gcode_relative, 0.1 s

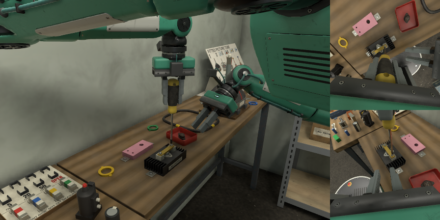R 392 31 103, 2 77 -64, 100 -3 -1, 24. L 423 111 197, 0 2 -100, -38 -93 -2, 31. Camera -116 491 414, 78 -51 -35, -55 -83 0

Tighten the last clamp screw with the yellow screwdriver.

T2 G91 G1 X0.8 Y0.4 Z0.1 A-0.2 B0.0 C11.9 S0.0
